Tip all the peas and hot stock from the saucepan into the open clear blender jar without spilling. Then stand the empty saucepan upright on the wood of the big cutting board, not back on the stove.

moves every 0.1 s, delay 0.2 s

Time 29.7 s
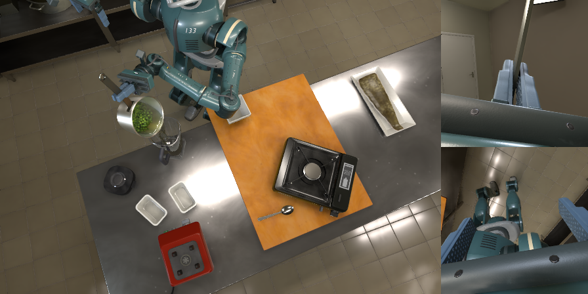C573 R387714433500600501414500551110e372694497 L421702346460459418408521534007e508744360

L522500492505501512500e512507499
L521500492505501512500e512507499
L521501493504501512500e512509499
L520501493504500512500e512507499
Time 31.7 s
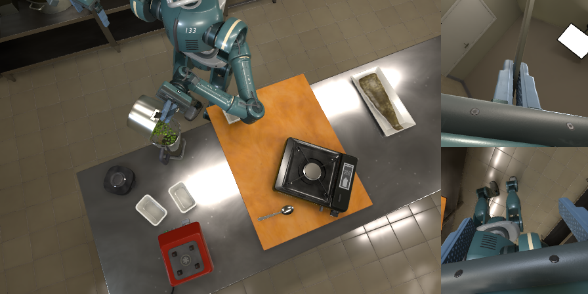C573 R387714433500600501414500551110e372694497 L459709331483464408422448535007e533761361

L514507493504501508500
L515508493504501509500
L516510492504500510500
L516511491505500510500
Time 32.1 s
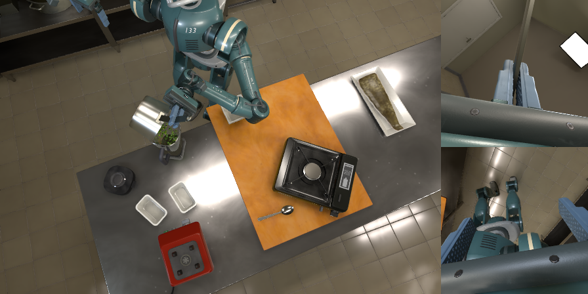C573 R387714433500600501414500551110e372694497 L465713328485467407429438533007e538763362

L516512492505501510500
L513510494504501508500
L509507495503500506500
L504503497
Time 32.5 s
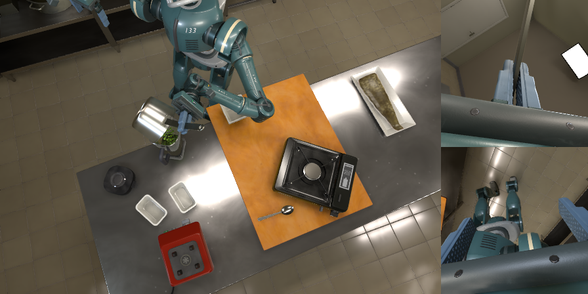C573 R387714433500600501414500551110e372694497 L472718324488471405438427530007e544767365

L501501499
hold
hold
hold
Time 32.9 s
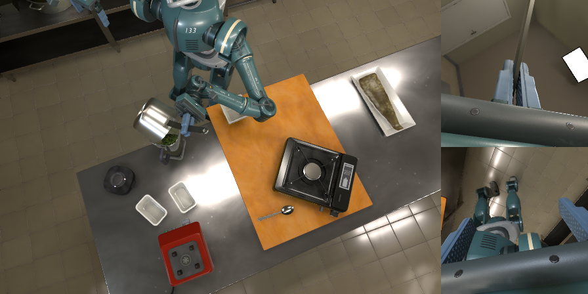C573 R387714433500600501414500551110e372694497 L473719323489472404441425528007e546768366

hold
hold
hold
hold
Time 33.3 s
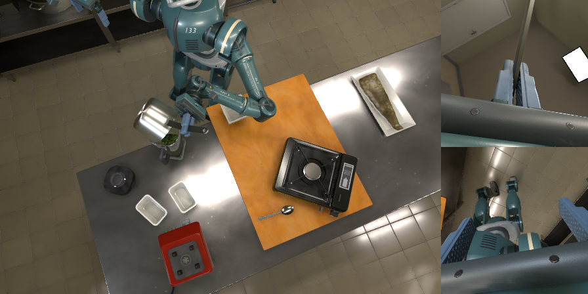C573 R387714433500600501414500551110e372694497 L473719323489472404441425528007e546768366

hold
hold
hold
hold
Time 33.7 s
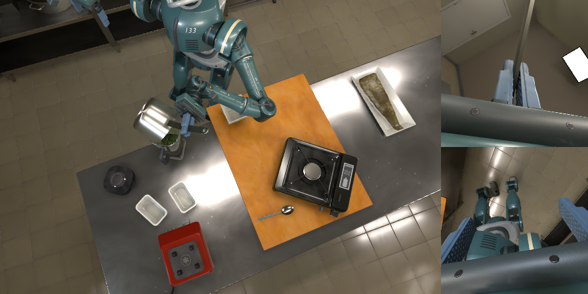C573 R387714433500600501414500551110e372694497 L473719323489472404441425528007e546768366

hold
hold
hold
L498496502500500500500
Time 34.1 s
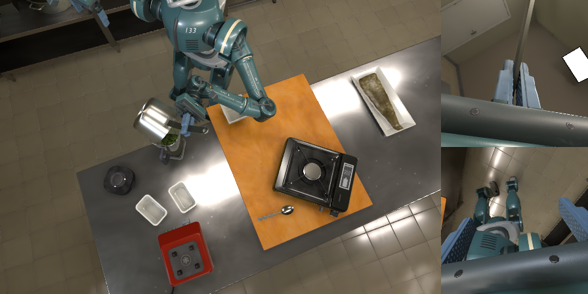C573 R387714433500600501414500551110e372694497 L473719323489472404441425528007e546768366

L494492504499500498500
L487486507497500494500
L480481509495499490500
L474476512494499487500
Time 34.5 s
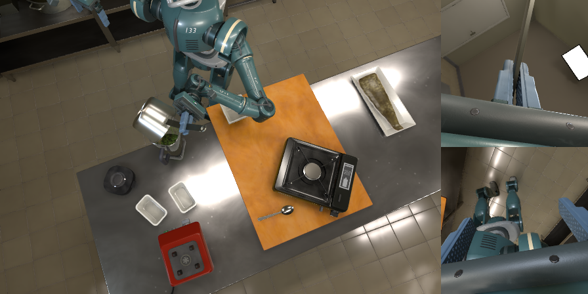C573 R387714433500600501414500551110e372694497 L471717324488471405438428530007e545767365

L470475514494499485500e475481490
L469475516493499484500
L468476516493499484500
L469479515493499485500
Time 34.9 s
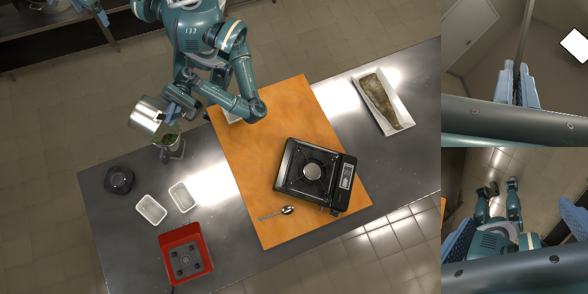C573 R387714433500600501414500551110e372694497 L460707330483465408423447534007e535761361

L470482513494498484500
L476484509495497484500
L483487505497496484500
L493491499499494484500
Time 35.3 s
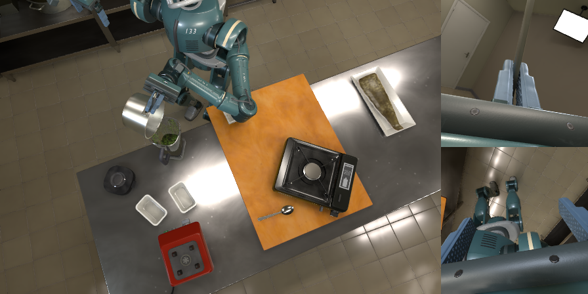C573 R387714433500600501414500551110e372695497 L446699336476461411411472536007e524753360

L501495494501492484500
L510498489503491485500
L516499485504490485500
L519501483504490485500
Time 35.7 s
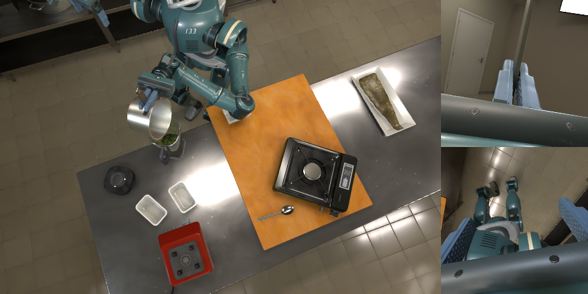C573 R387714433500600501414500551110e372695497 L444695335476466409404497527007e521745360

L521503482504490486500
L522505482504490486500
L522507482504490486500
L523511481505490486500
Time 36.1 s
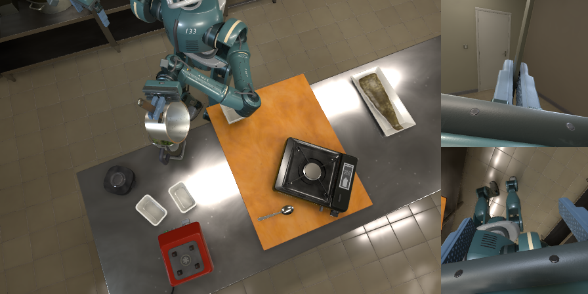C573 R387714433500600501414500551110e372695497 L453697327484476404402518512007e526742361

L525515480505489485500
L527518480504489485500
L528523480504489485500
L531528479505490485500e522504505
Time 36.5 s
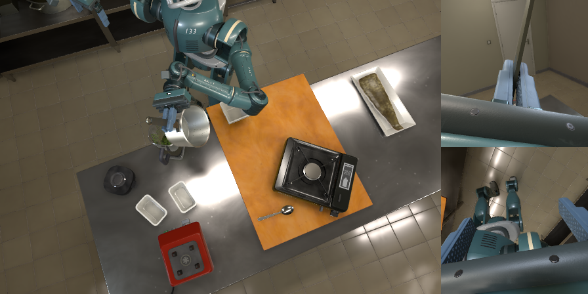C573 R387714433500600501414500551110e372695497 L463702319495484401408540499007e533741362

L532532479505490485500
L534535480505490485500
L535538480505489485500
L536538479505489486500
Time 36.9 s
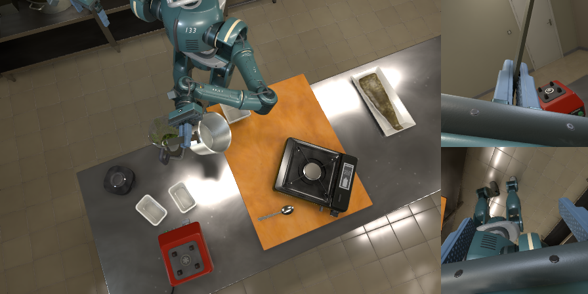C573 R387714433500600501414500551110e372694497 L476715310507490401421560488006e542744364

L536538480505490486500
L537537481505490486500
L538536482504490486500
L538536482504490486500
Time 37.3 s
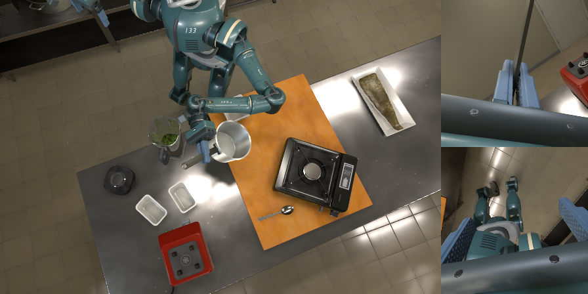C573 R387714433500600501414500551110e372694497 L492731300521493402438576481006e552749368

L538536483505491486500
L538538484505491486500
L534539486504492488500
L529542488504492489500
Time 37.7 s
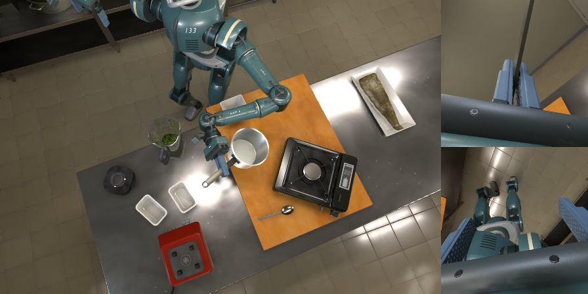C573 R387714433500600501414500551110e372694497 L508747292533492406458588478006e559754372

L524544490504493491500
L516546494503495493500e497507498
L510549496503496494500
L505547498503497495500
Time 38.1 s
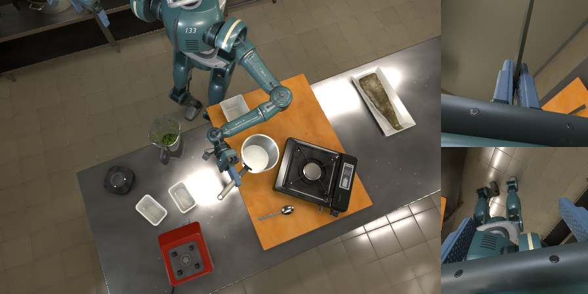C573 R387714433500600501414500551110e372694497 L521766287541491410473594478006e562759374

L502548498503498495500
L501542499502498496500
L501535500502498497500
L501527500
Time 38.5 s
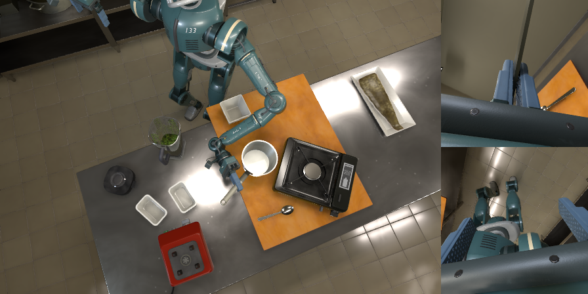C573 R387714433500600501414500551110e372694497 L522787286544489411480596478007e558764371

L501519500502499498500
L500515500
L500513500
L500511500
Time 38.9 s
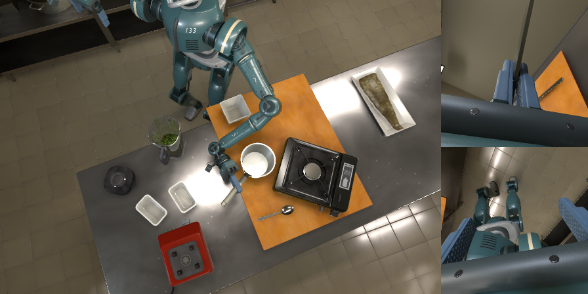C573 R387714433500600501414500551110e372694497 L523798285546489412482596479007e554769370

L500509500502500498500
L500505500
hold
hold
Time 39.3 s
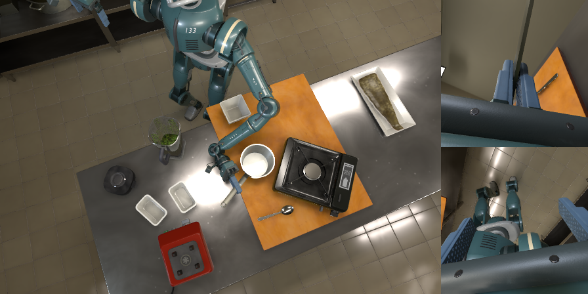C573 R387714434500600501414500551110e372694497 L523802285546489412485597480007e552771369

L500502501499500501540
L500502501499500501540
L500502500500500501540
L500500500500500500534
